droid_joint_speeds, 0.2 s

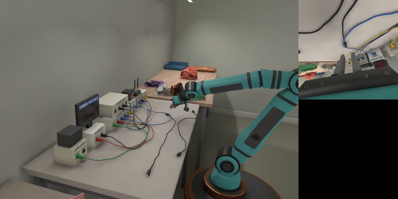R joints -12 -32 139 -39 39 58, 465 -2 90, 66 -26 -70, 38 93 1, 19. Camera -219 1263 602, 54 -78 -31, -81 -58 4

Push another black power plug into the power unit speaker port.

[0.04, -0.01, 0.02, -0.01, -0.01, -0.01, 0.83]
